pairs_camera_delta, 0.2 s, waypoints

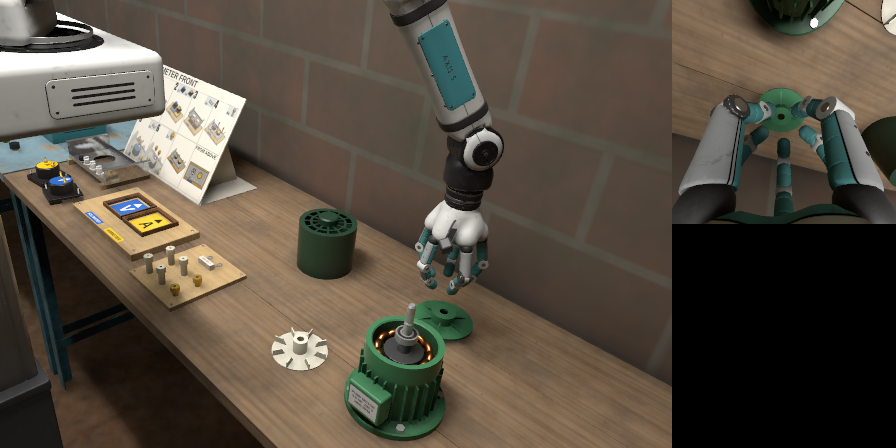R 195 96 951, -8 87 48, -23 -48 84, 41, tips 0 -29 147, 27 -8 146, 17 23 147, -17 22 146, -27 -9 147. Base. Camera 1437, 9 -87 -48

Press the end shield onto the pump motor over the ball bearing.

position x=+5 y=+2 z=+7 rotation rx=-0.2 ry=-0.1 rz=+0.1 grip=+12 thumb thumb_x=+0 thumb_y=-7 thumb_z=+0 index index_x=+7 index_y=-3 index_z=+0 middle middle_x=+4 middle_y=+6 middle_z=+0 ring ring_x=-4 ring_y=+7 ring_z=+0 little little_x=-7 little_y=-2 little_z=+0 | base forward=+0 left=+0 turn_left=+0.0
